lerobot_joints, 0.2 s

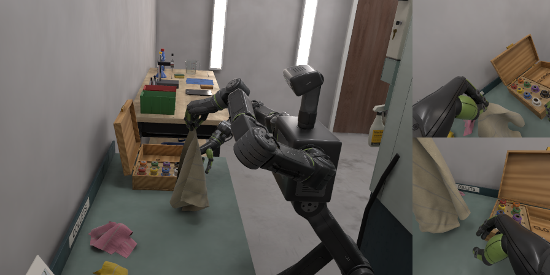R joints 72 81 -83 138 -122 37 -104, 383 -163 100, 0 57 -82, 100 8 5, 24, tips 15 27 124, 24 66 125, 6 66 125, -10 40 66, -22 39 59. L joints 118 33 -75 114 -103 83 -103, 439 18 360, 21 -22 -95, -95 18 -25, 0, tips 14 -42 124, 22 -45 124, 6 -47 126, -10 -43 56, -22 -42 51. Torso joints 397. Base. Camera 484 1286 792, -7 -93 -35, -100 5 7
{"right_j1.pos": 72.3, "right_j2.pos": 81.0, "right_j3.pos": -82.9, "right_j4.pos": 138.4, "right_j5.pos": -122.4, "right_j6.pos": 37.5, "right_j7.pos": -103.5, "right_grip.pos": 25, "right_thumb_x.pos": 15.2, "right_thumb_y.pos": 27.1, "right_thumb_z.pos": 124.2, "right_index_x.pos": 23.7, "right_index_y.pos": 66.2, "right_index_z.pos": 125.3, "right_middle_x.pos": 6.3, "right_middle_y.pos": 66.4, "right_middle_z.pos": 125.0, "right_ring_x.pos": -10.1, "right_ring_y.pos": 40.3, "right_ring_z.pos": 66.1, "right_little_x.pos": -21.6, "right_little_y.pos": 39.4, "right_little_z.pos": 59.2, "left_j1.pos": 117.6, "left_j2.pos": 32.8, "left_j3.pos": -75.1, "left_j4.pos": 114.5, "left_j5.pos": -103.3, "left_j6.pos": 83.1, "left_j7.pos": -102.9, "left_grip.pos": 0, "left_thumb_x.pos": 13.9, "left_thumb_y.pos": -41.7, "left_thumb_z.pos": 124.0, "left_index_x.pos": 22.5, "left_index_y.pos": -44.9, "left_index_z.pos": 123.8, "left_middle_x.pos": 6.1, "left_middle_y.pos": -47.4, "left_middle_z.pos": 125.7, "left_ring_x.pos": -10.3, "left_ring_y.pos": -42.5, "left_ring_z.pos": 55.9, "left_little_x.pos": -21.9, "left_little_y.pos": -41.9, "left_little_z.pos": 51.0, "t1.pos": 396.6, "forward.pos": 0.0, "left.pos": 0.0, "turn_left.pos": 0.0}

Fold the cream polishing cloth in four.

{"right_j1.pos": 72.3, "right_j2.pos": 81.0, "right_j3.pos": -82.9, "right_j4.pos": 138.4, "right_j5.pos": -122.3, "right_j6.pos": 37.5, "right_j7.pos": -103.6, "right_grip.pos": 25, "right_thumb_x.pos": 15.4, "right_thumb_y.pos": 26.4, "right_thumb_z.pos": 124.2, "right_index_x.pos": 23.7, "right_index_y.pos": 66.2, "right_index_z.pos": 125.2, "right_middle_x.pos": 6.3, "right_middle_y.pos": 66.3, "right_middle_z.pos": 125.1, "right_ring_x.pos": -10.1, "right_ring_y.pos": 39.9, "right_ring_z.pos": 65.3, "right_little_x.pos": -21.2, "right_little_y.pos": 39.6, "right_little_z.pos": 59.2, "left_j1.pos": 118.5, "left_j2.pos": 32.2, "left_j3.pos": -74.6, "left_j4.pos": 113.0, "left_j5.pos": -102.4, "left_j6.pos": 83.5, "left_j7.pos": -103.6, "left_grip.pos": 0, "left_thumb_x.pos": 19.1, "left_thumb_y.pos": -72.7, "left_thumb_z.pos": 107.4, "left_index_x.pos": 18.2, "left_index_y.pos": -31.5, "left_index_z.pos": 117.2, "left_middle_x.pos": 4.1, "left_middle_y.pos": -30.8, "left_middle_z.pos": 115.4, "left_ring_x.pos": -10.6, "left_ring_y.pos": -42.9, "left_ring_z.pos": 55.8, "left_little_x.pos": -21.5, "left_little_y.pos": -41.9, "left_little_z.pos": 51.0, "t1.pos": 396.4, "forward.pos": 0.0, "left.pos": 0.0, "turn_left.pos": 0.0}
